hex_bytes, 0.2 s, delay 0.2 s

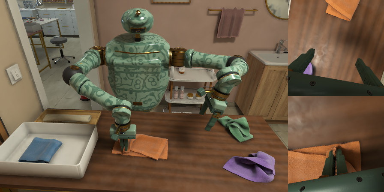R -91 654 626, 0 100 -4, -100 1 5, 5. L 265 506 647, -26 97 2, 5 0 100, 100. Base. Camera 686, 0 51 86, 100 0 0

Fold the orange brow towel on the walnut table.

7C37FC7797F48257FFF98800800800800800800181800800800
